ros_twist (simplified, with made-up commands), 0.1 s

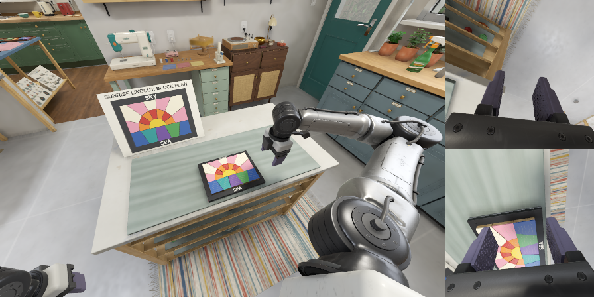R 221 -487 881, 0 0 -100, -76 65 0, 70. L 520 132 821, 0 0 -100, 35 94 1, 42. Base. Head -60 47. Camera 199 -69 1322, 34 -59 -74, -87 -50 0

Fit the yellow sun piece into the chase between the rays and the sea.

right_twist: {linear: {x: -0.145, y: -0.103, z: -0.016}, angular: {x: 0.00, y: 0.00, z: 0.00}}
right_gripper: {position: 0.070}
left_twist: {linear: {x: 0.000, y: 0.000, z: 0.000}, angular: {x: 0.00, y: 0.00, z: 0.00}}
left_gripper: {position: 0.042}
cmd_vel: {linear: {x: 0.000, y: 0.000}, angular: {z: 0.00}}
head: {pan: 0.00, tilt: 0.00}
